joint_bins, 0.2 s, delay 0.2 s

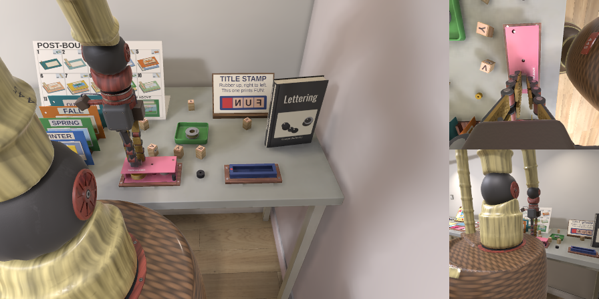R joints -22 -8 44 120 0 23 90, 349 130 66, 0 0 -100, -93 -37 0, 9. Torso joints 263. Base. Camera -81 -252 567, 71 23 -66, 32 -95 2

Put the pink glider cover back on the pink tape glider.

129 130 129 127 128 126 127 0 128 128 128 128
